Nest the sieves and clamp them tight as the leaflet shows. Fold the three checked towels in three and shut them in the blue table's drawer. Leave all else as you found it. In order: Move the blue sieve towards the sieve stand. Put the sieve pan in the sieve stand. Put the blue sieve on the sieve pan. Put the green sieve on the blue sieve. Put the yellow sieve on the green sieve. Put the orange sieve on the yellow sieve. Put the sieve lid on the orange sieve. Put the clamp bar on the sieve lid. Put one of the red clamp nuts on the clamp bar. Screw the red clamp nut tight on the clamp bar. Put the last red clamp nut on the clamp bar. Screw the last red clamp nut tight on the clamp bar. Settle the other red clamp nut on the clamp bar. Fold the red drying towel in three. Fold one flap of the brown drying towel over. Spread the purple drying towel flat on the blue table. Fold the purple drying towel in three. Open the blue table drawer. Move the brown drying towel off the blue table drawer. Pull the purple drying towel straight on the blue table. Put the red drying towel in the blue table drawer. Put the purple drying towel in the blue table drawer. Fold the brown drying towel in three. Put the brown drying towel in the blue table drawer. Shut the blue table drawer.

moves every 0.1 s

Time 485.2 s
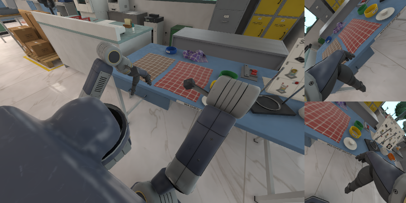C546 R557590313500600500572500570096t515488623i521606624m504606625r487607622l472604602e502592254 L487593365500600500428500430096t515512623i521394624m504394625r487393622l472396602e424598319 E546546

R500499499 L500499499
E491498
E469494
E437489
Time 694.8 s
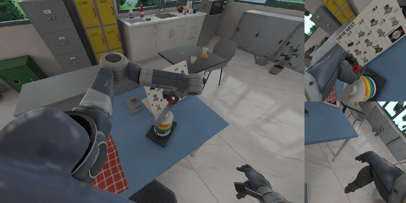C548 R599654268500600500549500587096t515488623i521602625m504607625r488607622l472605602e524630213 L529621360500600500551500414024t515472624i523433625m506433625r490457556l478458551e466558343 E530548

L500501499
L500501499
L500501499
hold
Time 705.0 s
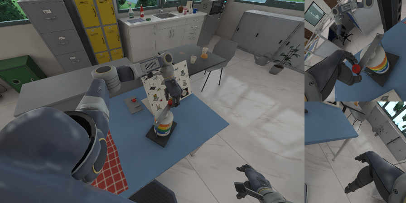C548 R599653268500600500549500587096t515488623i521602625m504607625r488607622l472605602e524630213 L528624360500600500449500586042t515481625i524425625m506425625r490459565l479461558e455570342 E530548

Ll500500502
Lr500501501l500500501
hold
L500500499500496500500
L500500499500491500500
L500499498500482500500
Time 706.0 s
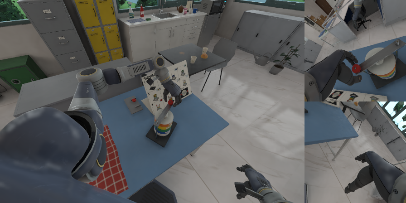C548 R599653268500600500549500587096t515488623i521602625m504607625r488607622l472605602e525630213 L528624360500600500412500548042t515481625i524424625m506425625r490460566l479461559e440571339 E530548

L500499498500461500500
L501499498500461500500e476482492
L501499498500462500500
L501499498500464500500e492466497
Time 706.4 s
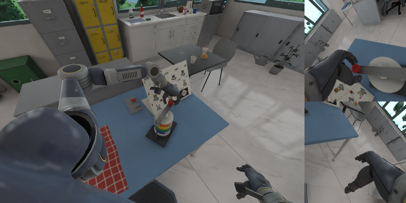C548 R599653268500600500549500587096t515488623i521602625m504607625r488607622l472605602e525630213 L528624360499600500400499493042t515481625i524424625m506425625r490460566l479461559e430563336 E530548

L501499498500467499500
L501499498500469499500e504474500
L501499498500469500500e508483502
L501499499500468500500
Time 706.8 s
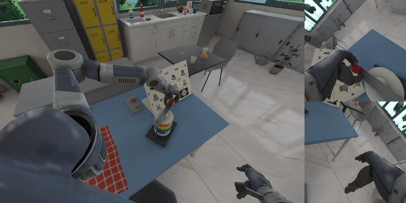C548 R599653268500600500549500587096t515488623i521602625m504607625r488607622l472605602e525631214 L528624359500600499415499448042t515481625i524424625m506425625r490460566l479461559e431551336 E530548

L501499499500465500500
L501498499500462500500
L502499499501460500500
L501499500501460500500e536503511
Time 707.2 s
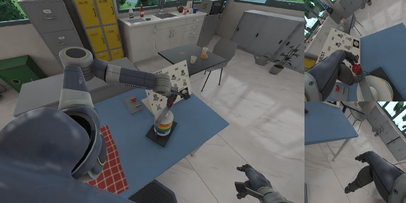C548 R599653268500600500549500587096t515488623i521602625m504607625r488607622l472605602e525631214 L528623359500600500455500411042t515481625i524424625m506425625r490460566l479461559e440552339 E530548

L501499500500460500500
L501499499500461500500e540506508
L501500498500461501500
L500500499500461501500e541506503
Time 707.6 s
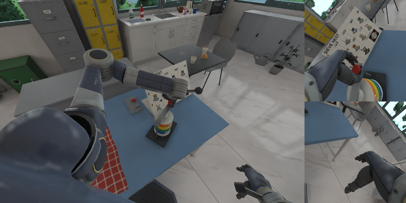C548 R599654268500600500549500587096t515488623i521602625m504607625r488607622l472605602e524630214 L529624360500600500512500401042t515481625i524424625m506425625r490460566l479461559e456555343 E530548

L500500499499465500500
L500499499500470500500
L500500499500479500500
L500500499500487500500
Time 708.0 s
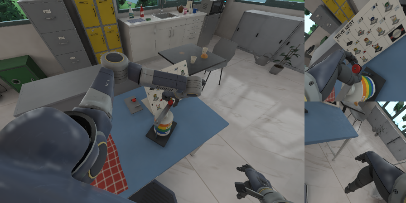C548 R599653268500600500549500587096t515488623i521602625m504607625r488607622l472605602e524631213 L529623360500600500554500416042t515481625i524424625m506425625r490460566l479461559e467558343 E530548

hold
hold
L499499499500500500500
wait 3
Lt500491500i500508501m500508501
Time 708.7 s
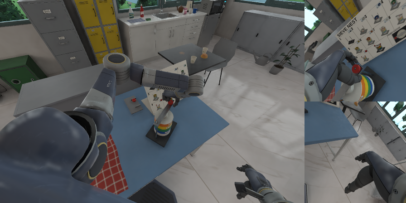C548 R599653268500600500549500587096t515488623i521602625m504607625r488607622l472605602e525631214 L529623360500600500558500419042t515481625i524424625m506425625r490460566l479461559e468558343 E530548

Lt500498499i499500500m500500501
Lt500491498i499504499m500503499r500500499l500500499
Lt500496500i500506500m500506500r500499500l501500500
Lt500498501i500504501m500505500
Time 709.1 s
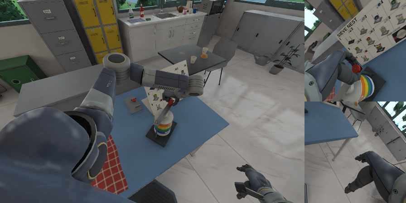C548 R599653268500600500549500587096t515488623i521602625m504607625r488607622l472605602e525631214 L529623360500600500558500418028t515473624i523430625m506430625r490460565l479461559e468558343 E530548

Lt500504501i500504500m500501500r500500501l500500501
L500500499t500497499i500502499m500503499
Lt501489497i500505498m500507498r500500498l500499498
Lt502481495i499508498m500510497r500500497l501500497
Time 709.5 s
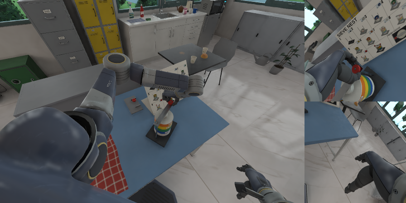C548 R599653268500600500549500587096t515488623i521602625m504607625r488607622l472605602e525631213 L529623360500600500558500418025t515473624i524434625m506432625r490460565l479461559e468558343 E530548

Lt502482495i499508498m500510496r500500497l501499497
Lt501482495i499509498m499510496r500500497l501499497
Lt500489497i499506498m499508497r500500497
Li499505499r500500497l500500498
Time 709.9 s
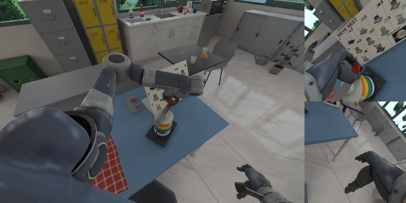C548 R599653268500600500549500587096t515488623i521602625m504607625r488607622l472605602e525631213 L529623360500600500558500418024t515472624i524434625m506432625r490460561l479460555e468558343 E530548

Lr500500497l500500498
Lt501488497l500500498
L500499498500501500500r500499497l500499498
L500499498500504500500
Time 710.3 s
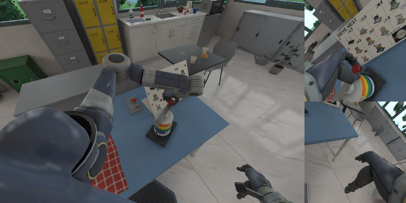C548 R599653268500600500549500587096t515488623i521602625m504607625r488607622l472605602e525631213 L529623360500600500557500418024t515472624i524434625m506432625r490459558l479459553e468558343 E530548

L500499498500509500500t501487497i499506499l500499498e495493500
L500499498500515500500t500488497r500499499
L499500498500521500500i499506498
L499500498500525500500r499499499
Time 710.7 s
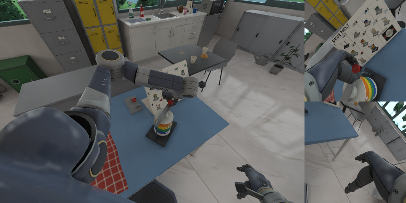C548 R599653268500600500549500587096t515488623i521602625m504607625r488607622l472605602e525631213 L529623360500600500534500406024t516472624i523434625m506432625r490458556l478458551e463555343 E530548

L499499498500526500500r499499499
L499499498500527500500t499487496i499507498e477493498
L499500498500527500500t500485496i499508498m500509497
L499500499500527500500t500483495i499509498m500510497r500499500
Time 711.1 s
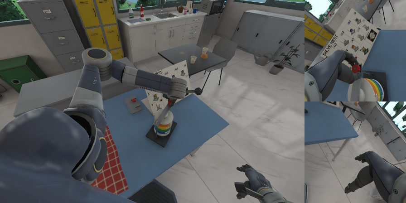C548 R599653268500600500549500587096t515488623i521602625m504607625r488607622l472605602e524630213 L529624359499600500494500400024t516472624i523434625m506432625r490457556l478458551e453553342 E530548

L499499499500527500500e474495495
L499499499500527499500t499483495
L499500499500526499500
L499500499500526500500e475497493
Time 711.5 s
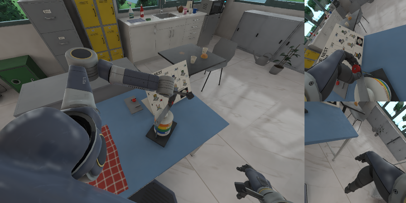C548 R599653268500600500549500587096t515488623i521602625m504607625r488607622l472605602e525630214 L529624359500600500455500410023t516472624i523434625m506433625r490457556l478458551e441552340 E530548

L499500499500527500500
L498500499500527500500
L498500499499527500500e485497494
L498500499499527500500
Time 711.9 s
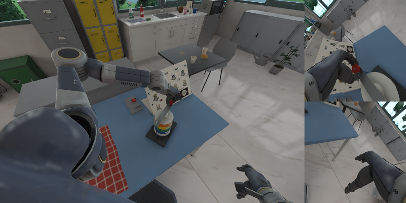C548 R599654268500600500549500587096t515488623i521602625m504607625r488607622l472605602e525631213 L528624359499600499423499436023t515472624i523434625m506433625r490457556l478458551e433551337 E530548

L498500500500525500500
L499500500501522499500
L499500500500518500500
L499500500500512500500
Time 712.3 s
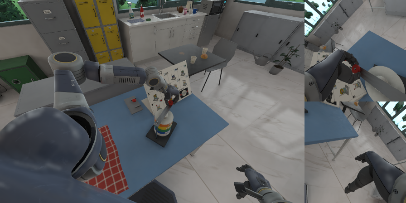C548 R599654268500600500549500587096t515488623i521602625m504607625r488607622l472605602e524630214 L528624360500600500408500462023t515472624i523434625m506433625r490457556l478458551e429554336 E530548

L499500500500506500500e500504500
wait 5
L499499500
hold
L499498500
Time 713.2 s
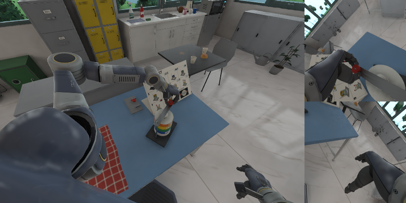C548 R599653268500600500549500587096t515488623i521602625m504607625r488607622l472605602e525631214 L528624360500600500406500465023t516472624i523434625m506433625r490457556l478458551e429554335 E530548

Lt498483494
hold
L499497500
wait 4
L499498500
L499499500
hold
L499500500
hold
L499500500500500501500
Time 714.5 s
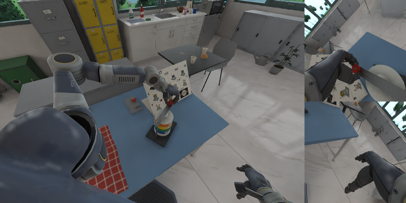C548 R599653268500600500549500587096t515488623i521602625m504607625r488607622l472605602e524630214 L528624360501600500406500465023t515472624i523434625m506432626r490457556l478458551e429554335 E530548

hold
hold
L499500500500503500500
L499500500500507500500
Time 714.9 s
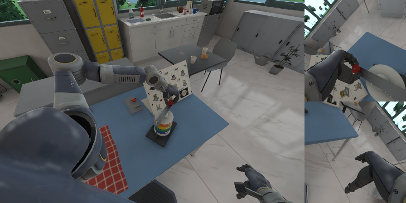C548 R599653268500600500549500587096t515488623i521602625m504607625r488607622l472605602e525630214 L528624360500600500406500467023t515472624i523434625m506433626r490457556l478458551e429555336 E530548

L499500500500512500500
L499500500500517501500
L499500500500522501500
L499500500500525500500t498484495e507520503
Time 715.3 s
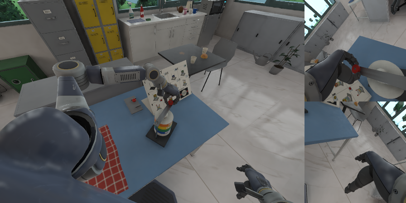C548 R599653268500600500549500587096t515488623i521602625m504607625r488607622l472605602e525631214 L528624360500600500400500490023t515472624i523434625m506433625r490457556l478458551e429562336 E530548

L499500501500526500500
L499500501500527500500
L499500501500527500500e517510506
L499500501500526501500
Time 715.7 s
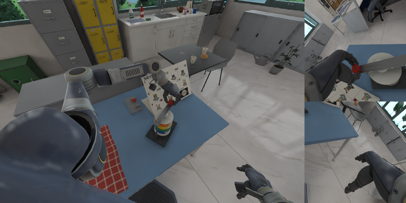C548 R599653268500600500549500587096t515488623i521602625m504607625r488607622l472605602e525631214 L528624360501600500403501525023t515472624i523434625m506433625r490457556l478458551e434568338 E530548

L500500501500526501500
L500500501500527500500m500511495
L500500501500527500500
L500500501501526501500e529497507
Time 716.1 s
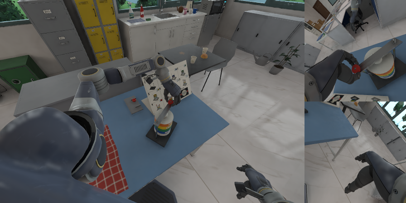C548 R599653268500600500549500587096t515488623i521602625m504607625r488607622l472605602e525631214 L528624360501600499423501564023t515472624i523434625m506433625r490457556l478458551e445571341 E530548

L500500501501526501500
L500500501500527500500
L500499501500527500500
L500499500500526501500e532493502
